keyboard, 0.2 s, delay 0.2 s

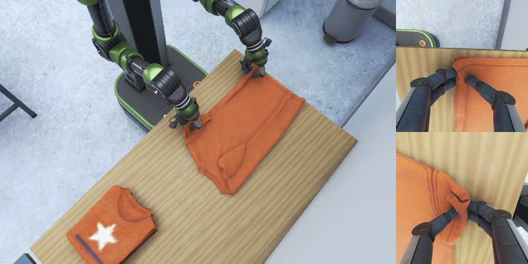R -25 1083 434, 5 100 -6, -82 7 56, 11, tips 0 -14 146, 12 14 147, -12 16 146. L 220 1085 656, 3 100 -2, 70 -4 -71, 17, tips 0 17 145, 12 -16 146, -12 -18 146. Base. Camera 1102, 0 94 35, 100 -1 0

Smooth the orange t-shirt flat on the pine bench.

R> d1 f1 x11 thumb 0 -3 -1 index 0 -4 0 middle 0 -3 -1 L> d1 s1 x14 thumb 0 -3 0 index 0 3 0 middle 0 2 0
